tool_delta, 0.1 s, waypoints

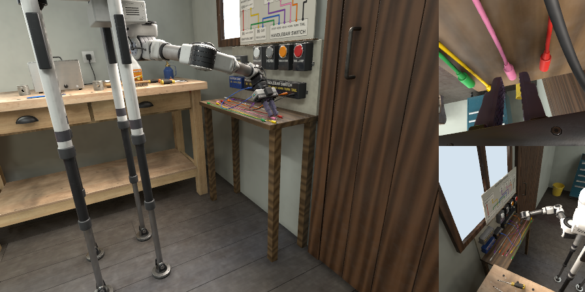R 232 272 1189, 29 77 -56, 89 0 46, 20. Base. Camera 1061, -2 33 94, 100 5 0

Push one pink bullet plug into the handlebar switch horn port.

R506501509500500500500 B499500500
